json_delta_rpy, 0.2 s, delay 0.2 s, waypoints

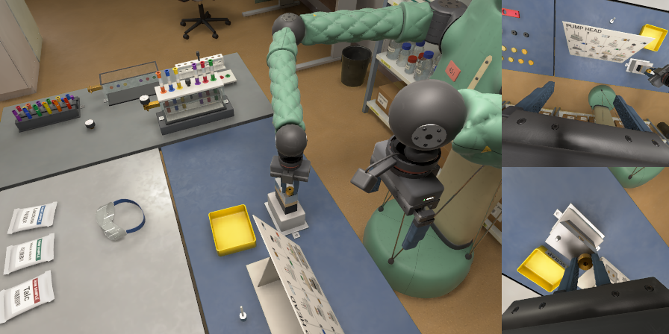R 766 115 980, 0 0 -100, -86 51 0, 25. L 729 503 1352, 0 0 -100, 0 -100 0, 110. Camera 1017 800 1863, -13 -67 -73, -96 26 -6

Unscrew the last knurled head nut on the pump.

{"right": {"position": {"x": -0.2, "y": 0.1, "z": -0.1}, "rotation": {"roll": -0.1, "pitch": 0.1, "yaw": -0.9}, "grip": 0.33}, "left": {"position": {"x": 0.1, "y": -0.4, "z": 0.1}, "rotation": {"roll": 0.0, "pitch": -0.1, "yaw": 0.0}}}
